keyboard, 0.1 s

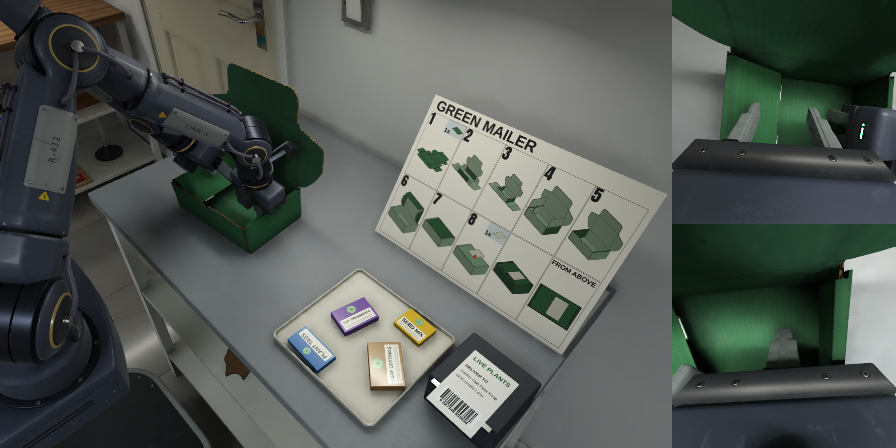R -153 696 773, -2 98 20, 75 14 -64, 0. L -240 631 837, 39 87 30, 76 -12 -63, 60. Base. Camera 711, 0 68 73, 100 -1 0

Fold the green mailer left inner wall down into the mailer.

L> a1 f6 w1 i2 j1
